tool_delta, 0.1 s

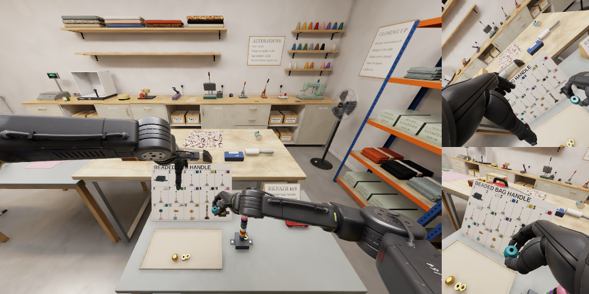R -19 493 364, -50 86 -4, -8 0 100, 19, tips 13 24 104, 20 56 105, 5 56 105, -8 35 47, -18 34 43. L -122 311 354, 0 100 0, 2 0 -100, 81, tips 13 10 103, 18 -89 104, 3 -90 105, -11 -90 102, -24 -88 86. Base. Camera 735, 0 51 86, 100 0 0

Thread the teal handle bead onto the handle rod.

R460496438499500504486t501513496i499492498m500493497r500500501l500500500 L500500500500500500500 B500500500
